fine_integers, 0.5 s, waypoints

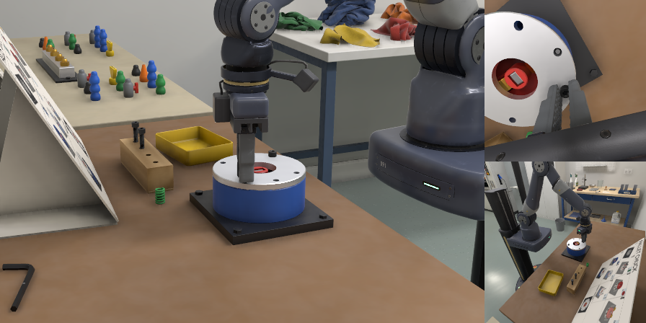R 495 38 949, 0 1 -100, 40 92 1, 12. Base. Camera 1043 947 1329, -48 -81 -33, -86 51 0
49469,3841,94894,6422,30728,117,1160,0,0,0

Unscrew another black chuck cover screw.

49480,3723,94745,14438,27861,130,2660,19,18,-3
